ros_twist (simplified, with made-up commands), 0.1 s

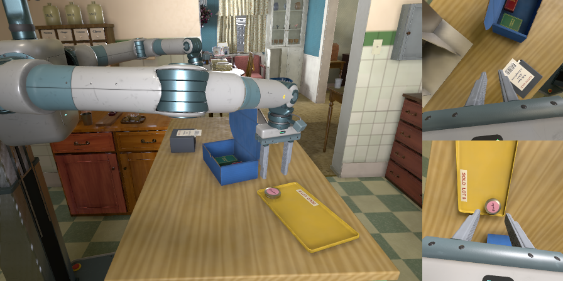R 758 -251 90, -1 6 -100, -100 -7 0, 64. L 639 258 207, 14 -21 -97, -82 -58 0, 30. Base. Camera 408 -941 523, 19 90 -39, 97 -22 -3

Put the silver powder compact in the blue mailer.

right_twist: {linear: {x: 0.000, y: 0.000, z: -0.071}, angular: {x: 0.00, y: 0.00, z: 0.00}}
right_gripper: {position: 0.064}
left_twist: {linear: {x: 0.000, y: 0.000, z: 0.000}, angular: {x: 0.00, y: 0.00, z: 0.00}}
left_gripper: {position: 0.030}
cmd_vel: {linear: {x: 0.000, y: 0.000}, angular: {z: 0.00}}
